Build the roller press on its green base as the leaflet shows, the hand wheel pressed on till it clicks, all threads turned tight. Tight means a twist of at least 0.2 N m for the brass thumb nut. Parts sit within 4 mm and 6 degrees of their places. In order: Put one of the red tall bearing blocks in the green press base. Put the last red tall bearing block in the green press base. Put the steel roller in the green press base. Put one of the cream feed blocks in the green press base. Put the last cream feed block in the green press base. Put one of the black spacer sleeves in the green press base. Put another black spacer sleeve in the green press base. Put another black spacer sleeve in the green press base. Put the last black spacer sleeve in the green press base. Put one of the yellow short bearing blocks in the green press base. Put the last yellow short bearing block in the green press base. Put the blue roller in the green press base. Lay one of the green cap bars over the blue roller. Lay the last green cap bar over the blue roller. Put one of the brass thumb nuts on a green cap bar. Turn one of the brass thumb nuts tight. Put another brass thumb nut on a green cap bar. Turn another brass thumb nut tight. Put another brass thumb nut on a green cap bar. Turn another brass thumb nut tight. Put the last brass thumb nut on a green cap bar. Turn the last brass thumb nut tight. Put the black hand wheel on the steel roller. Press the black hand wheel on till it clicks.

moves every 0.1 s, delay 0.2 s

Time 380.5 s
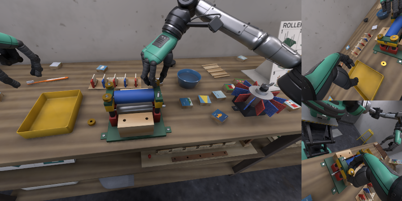C546 R508556333500600499423499436016t517533623i524563625m505565624r490540564l479539557e585529299 L421543319500600500468500405037t515480624i524428625m506427625r490460566l478461560e375519226 E493536

Rt504541475i497478490m500477488r500500497l500500498
R499499500501502500500t501535481i498481492m499480490r500500497l500500498
R499499500501511500500t501534483i498482493m497480491l500501498
R500499500500522500500t501532484i498485494m496482492r500501498l500501498
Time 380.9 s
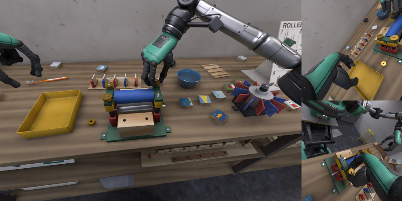C546 R508556333500600499423499436015t518534623i523563624m508566624r490540560l479539554e586529299 L421543319500600500468500405037t515480624i524428625m506427625r490460566l478461560e375519226 E493536

R500499501500533500500i497486494
R499499501500541500500t500528487i497489496m500483493r500501499l500501499e530495483
R499499501500545500500t500526488i497490496m500483493r499501499l500501499
R500499502500546501500t499525489m500484493
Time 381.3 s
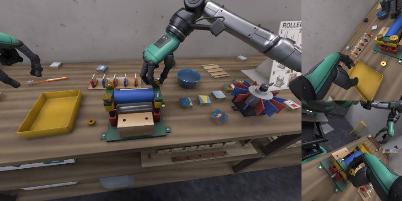C546 R508556333500600500409500459014t517534623i525560624m506566624r490541558l479540552e592529296 L421543320500600500468500405037t515480624i524428625m506427625r490460566l478461560e374519226 E493536

R500499503500546501500t499524489i498490496r499501499
R501499503500547500500m499484493r500501499
R501499503500547500500t499525489r500502499e510485491
R501499503501546500500t499529487i496485495m499479491
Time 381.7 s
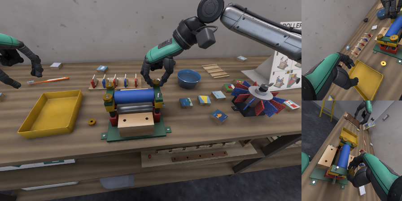C545 R508557333500600499402500521015t517534623i525561624m507566625r490541557l478541551e603527289 L421544320500600500468500405037t515480624i524428625m506427625r490460566l478461560e375519227 E493536

R502499503501546500500t500531486i496484495m499478491
R502499503500547500500
R503499503500547500500t500531486i497485494
R504499502500547500500t499528488i497487495m500482492e473485516
